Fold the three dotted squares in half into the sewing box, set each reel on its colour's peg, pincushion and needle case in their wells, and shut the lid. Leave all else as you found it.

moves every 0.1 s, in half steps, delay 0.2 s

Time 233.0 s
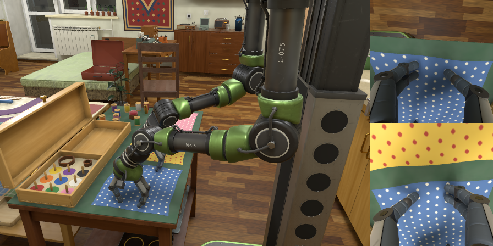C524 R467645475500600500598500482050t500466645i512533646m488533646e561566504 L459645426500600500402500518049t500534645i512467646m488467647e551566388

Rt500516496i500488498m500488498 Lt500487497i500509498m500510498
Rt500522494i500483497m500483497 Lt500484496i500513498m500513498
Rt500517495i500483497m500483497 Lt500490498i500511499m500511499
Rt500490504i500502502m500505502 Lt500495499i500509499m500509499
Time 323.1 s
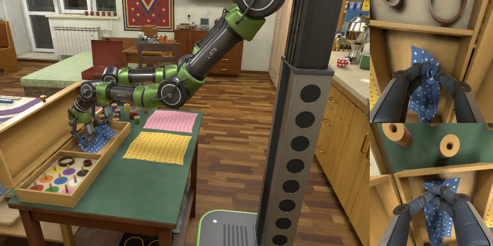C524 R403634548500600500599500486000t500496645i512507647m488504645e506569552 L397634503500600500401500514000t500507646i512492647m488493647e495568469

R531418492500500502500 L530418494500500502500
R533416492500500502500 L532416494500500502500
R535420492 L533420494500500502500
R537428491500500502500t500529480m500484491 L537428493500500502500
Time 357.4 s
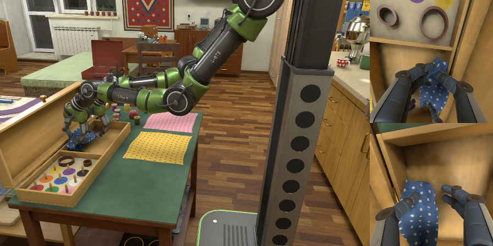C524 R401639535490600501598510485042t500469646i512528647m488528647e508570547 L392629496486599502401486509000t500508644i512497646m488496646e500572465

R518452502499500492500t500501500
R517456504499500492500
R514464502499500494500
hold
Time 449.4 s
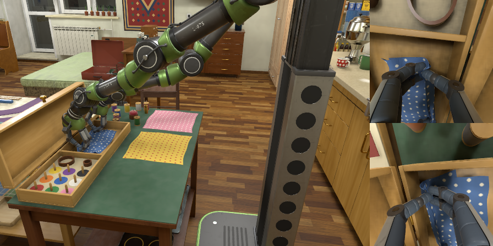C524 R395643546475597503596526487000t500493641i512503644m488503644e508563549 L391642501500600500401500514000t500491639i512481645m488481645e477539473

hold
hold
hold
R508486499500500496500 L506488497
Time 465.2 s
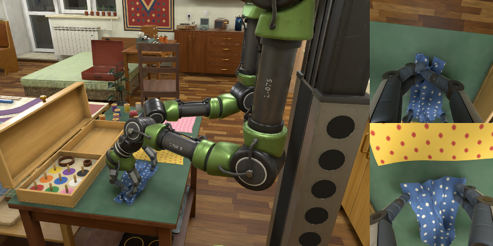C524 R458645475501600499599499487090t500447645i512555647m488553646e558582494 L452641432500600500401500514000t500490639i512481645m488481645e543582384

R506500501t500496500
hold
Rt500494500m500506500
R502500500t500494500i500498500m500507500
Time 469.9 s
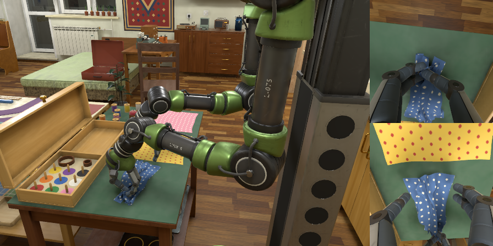C524 R462634475500600500599500487080t500451645i512548647m488548647e562581496 L452641432500600500401500514000t500490639i512481645m488481645e543582384

R510494499t500514499i500489500m500489500
R510494499t500505500i500495500m500495500
R508496499t500505500i500492500m500492500
R508496499t500505500i500495500m500495500
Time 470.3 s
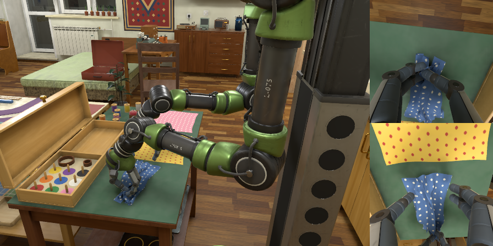C524 R463633475500600500599500487061t500462645i512540647m488540647e564581496 L452641432500600500401500514000t500490639i512481645m488481645e543582384

R508496499t500505500i500491500m500491500
R508496499t500505500i500495500m500495500
R508496499t500505500i500495500m500495500
Rt500505500i500495500m500495500
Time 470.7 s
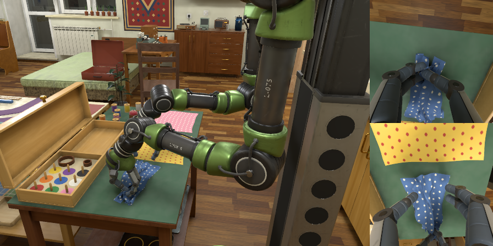C524 R464632475500600500599500487051t500465645i512534647m488534647e564581496 L452641432500600500401500514000t500490639i512481645m488481645e543582384

R506498497t500505500i500495500m500495500
Rt500508499i500493499m500493499
Rt500503500i500497500m500497500
Rt500508498i500493499m500493499
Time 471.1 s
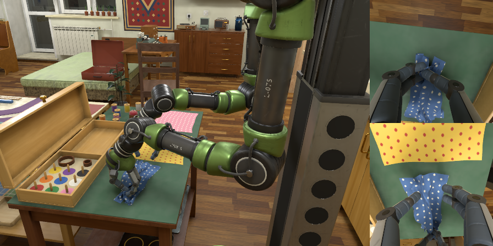C524 R465632474500600499599500487038t500472645i512527647m488528647e565581497 L452641432500600500401500514000t500490639i512481645m488481645e543582384

Rt500499500i500501500m500501500
Ri500501500m500501500
Rt500497501i500502500m500501500
R502500500
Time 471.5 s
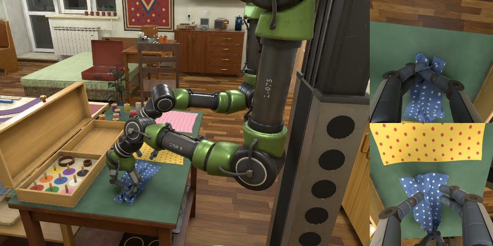C524 R465632474500600499599500487033t500475645i512525646m488525646e565581497 L452641432500600500401500514000t500490639i512481645m488481645e543582384

hold
R502502500
hold
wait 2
R498506502500500502500t500502500i500498500m500498500
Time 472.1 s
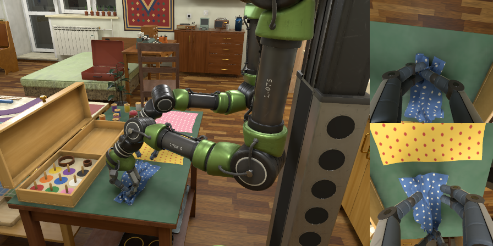C524 R465632474500600499599500487035t500474645i512525646m488525646e565581497 L452641432500600500401500514000t500490639i512481645m488481645e543582384

R495516505t500506498i500496499m500496499
R489526505t500502500i500498500m500498500
R485530506500500502500t500504501i500496501m500496501
R485532506i500497501m500497501
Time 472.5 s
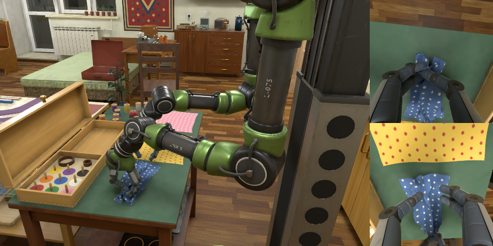C524 R464635475500600500599500487028t500477644i512523646m488523646e565581496 L452641432500600500401500514000t500490639i512481645m488481645e543582384

R491530505t500503501i500496501m500496501
R494528503t500507498i500494499m500494499
R498528500t500514495i500489497m500489497
R500526500t500499500i500499500m500500499
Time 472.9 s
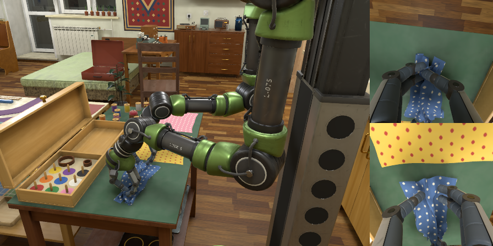C524 R462640476499600500599501487021t500481645i512519647m488519647e563581496 L452641432500600500401500514000t500490639i512481645m488481645e543582384

R502524500t500496502m500503501
R502520500
R502516500t500497501
R502510500
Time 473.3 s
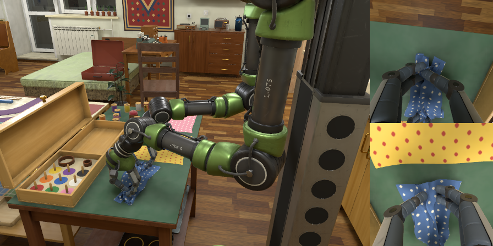C524 R462645476499600500599501487019t500482645i512517647m488518646e563581496 L452641432500600500401500514000t500490639i512481645m488481645e543582384

Ri500501500
hold
Rt500499500 L500500500
Ri500501500
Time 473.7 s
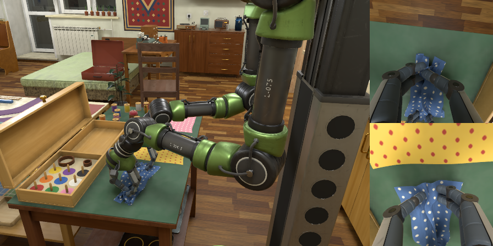C524 R462645476499600500599501487020t500481645i512518646m488518647e563581496 L452641432500600500401500514000t500490639i512481645m488481645e543581384

Rt500498500
Rt500504500i500496500m500495500
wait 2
Rt500504500i500495500m500494500
Rt500504500i500495500m500497500
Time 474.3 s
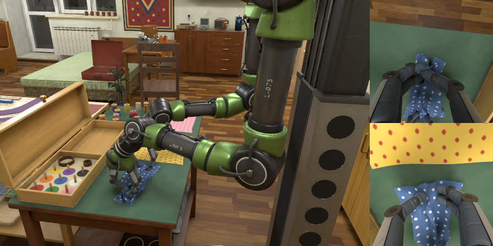C524 R462645476499600500599501487015t500484645i512516646m488517647e563581496 L452641432500600500401500514000t500490639i512481645m488481645e543582384

Rt500504500i500495500m500499500
Rt500504500i500495500
Rt500504501i500499500
R498506500500500502500t500504501
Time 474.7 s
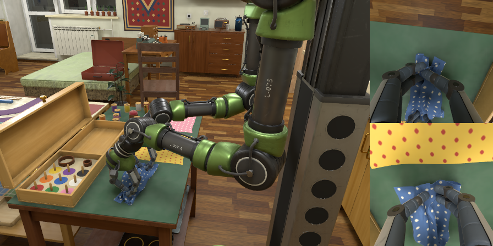C524 R462645476499600500599501487009t500489645i512514647m488516647e563581496 L452641432500600500401500514000t500490639i512481645m488481645e543582384

Rt500505500
R500506500t500506500
Rt500506500i500498500
Rt500506497i500494498m500495498
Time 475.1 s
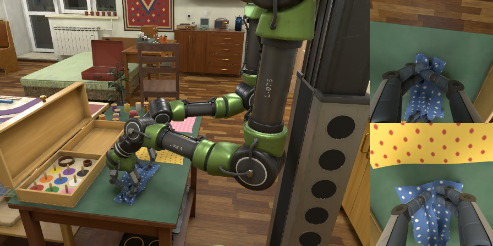C524 R462645476499600500599501487005t500494646i512515647m488516647e563581496 L452641432500600500401500514000t500490639i512481645m488481645e543582384

Rt500518490i500484494m500484494
Rt500527481i500474488m500476489
Rt500526481i500475488m500477489
Ri500481490
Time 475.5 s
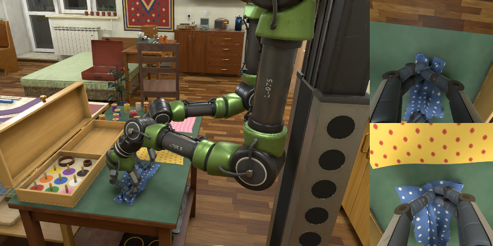C524 R462646476499600500599501487000t500502642i512508644m488509645e563581496 L452641432500600500401500514000t500490639i512481645m488481645e543582384

Rt500518487i500483491
hold
hold
R502490500 L502494500
R502480500 L502490500
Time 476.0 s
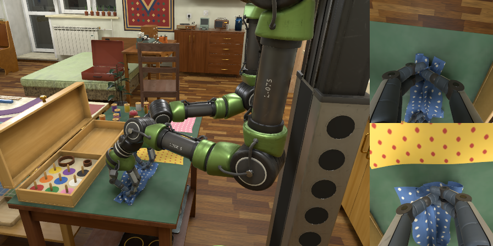C524 R462646476499600500599501487000t500506640i512505643m488505643e563581496 L452641432500600500401500514000t500490639i512481645m488481645e543582384

R502468500 L502482500
R502460498 L502478500
R502456498 L502474500i500519492
R502454498 L502470500
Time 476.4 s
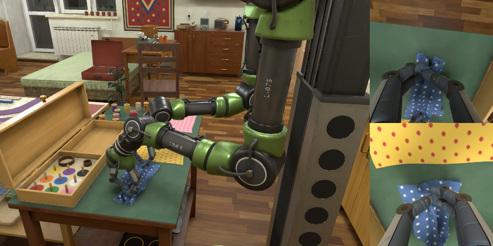C524 R462642476499600500599501487000t500506640i512505643m488505643e563581496 L452639432500600500401500514000t500490639i512481645m488481645e543582384

R500450500 L502466500
R500448500t500515489i500485493m500485493 L500460500
R498442500t500509493i500490496m500490496 L498452500
R498440500t500504497i500495498m500495498 L496444500
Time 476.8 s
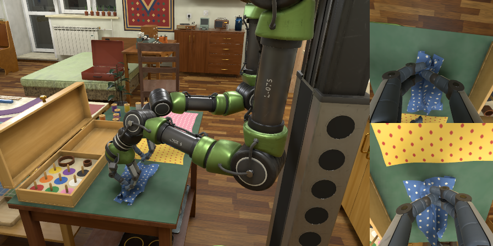C524 R462634476498600500599501487000t500506640i512505643m488505643e563581496 L452633432500600500401500514000t500490639i512481645m488481645e543582384

R496438500t500499500i500499500m500499500 L496440500
R496442500t500493503i500504502m500505502 L496440500
R496446500t500492503i500506502m500506502 L496446500
R494454501 L494452501
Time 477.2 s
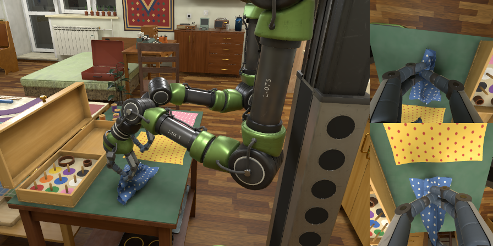C524 R461624476498600499599501487000t500502641i512507645m488507645e562581495 L452624432500600500401500514000t500490639i512481645m488481645e542582385

R484460502 L484460502
R474468503t500503499i500498499m500497499 L474466503
R460472503t500516491i500487494m500487494 L460472505
R452478506t500497502i500498501m500498501 L452478506
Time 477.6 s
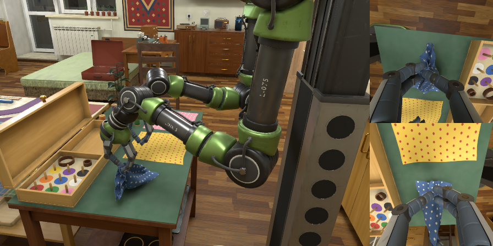C524 R458617476498600500599502487000t500497643i512511646m488511646e558582494 L449616432500600500401500514000t500490639i512481645m488481645e538581387

R452480506i500500502m500500502 L452480506
R460484505i500500502m500500502 L458484505
R476490503i500497501m500497501 L476490503
Rt500503498i500496498m500496498 L490494499
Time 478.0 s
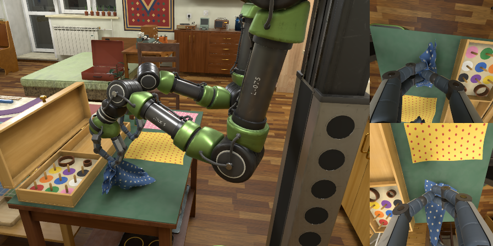C524 R450613477499600500599501487000t500495644i512509647m488509647e550581493 L441613433501600500401501514000t500490639i512481645m488481645e531581391

R498496500t500516491i500487494m500487494
Rt500527483i500479488m500479488 L502498500
Rm500480489
Rt500515490i500487493m500487493
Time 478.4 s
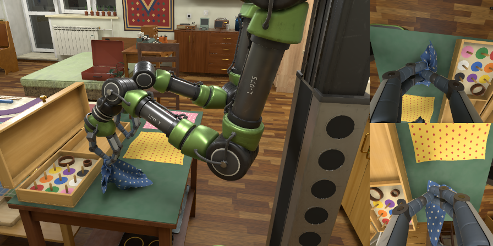C524 R449613477499600500599501487000t500499642i512504645m488504645e548581492 L440613433500600500401500514000t500490639i512481645m488481645e530580391

Rt500507496i500493497m500493497
Rt500501499i500498499m500498499
Rt500495502i500503501m500503501
Rt500494502i500504501m500504501
Ri500503501m500503501
hold
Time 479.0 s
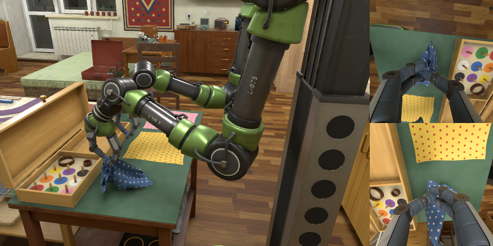C524 R449613477499600500599501487000t500499642i512505645m488505645e548581492 L440613434500600500401500514000t500490639i512481645m488481645e530580391

Ri500502501m500502501
hold
R504500500t500498501 L506502497
R506502497t500496501i500502500m500502500 L513508492
R509506495t500492502i500505501m500505501 L521518487
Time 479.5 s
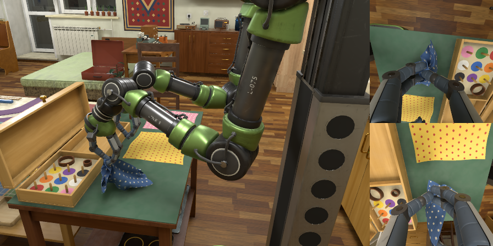C524 R449613477499600500599501487000t500496643i512507646m488507646e548581492 L440613434500600500401500514000t500490639i512481645m488481645e530580391

R513506492t500492502i500505501m500505501 L528524482
R517508492t500491501i500507500m500507500 L534530480
R519510492i500505500m500505500 L538534479
R521512491t500493500i500507500m500506500 L538536479
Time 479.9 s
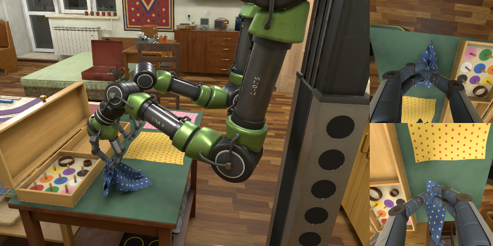C524 R450614476499600500599501487006t500488645i512511647m488511647e550581493 L443616431500600500401500514000t500490639i512481645m488481645e535581389

R521512491t500496500i500504500m500504500 L536538481
R521512489t500494501i500506500m500506500 L532540482
R523514489500500498500 L530546482
R523514489t500493500i500507500m500507500 L528550484
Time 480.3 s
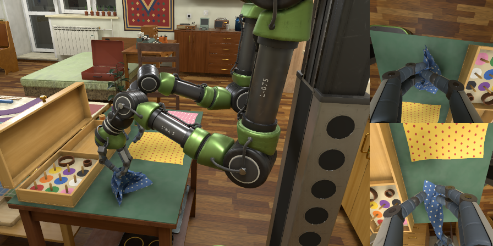C524 R453615475499600500599501487019t500481645i512517647m488517647e552581493 L448621428500600500401500514000t500490639i512481645m488481645e540581386

R523514489t500495500 L528554484
R523514489t500494500i500507500m500507500 L524554485
R525514489t500495500 L523554487
R525514489t500493500i500507500m500507500 L519548490
